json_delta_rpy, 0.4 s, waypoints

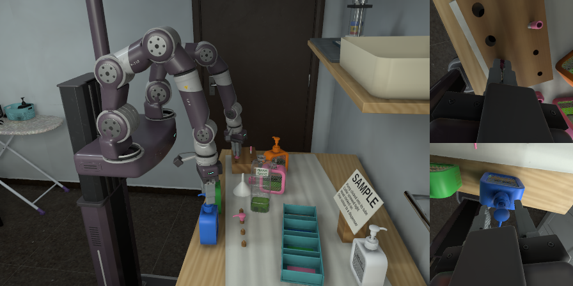R 331 -186 169, 1 0 -100, 42 -91 0, 45. L 370 328 86, 6 17 -98, 92 -38 -1, 7. Base. Camera 518 -1070 742, -16 90 -40, 99 17 -3

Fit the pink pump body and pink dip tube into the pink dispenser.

{"right": {"position": {"x": 1.1, "y": 0.7, "z": 16.6}, "rotation": {"roll": 0.0, "pitch": 0.1, "yaw": 0.0}}, "left": {"position": {"x": 2.6, "y": -0.8, "z": 19.3}, "rotation": {"roll": -0.3, "pitch": -0.5, "yaw": 0.0}, "grip": 0.00}, "base": {"forward": 0.0, "left": -0.1, "turn_left": 0.0}}
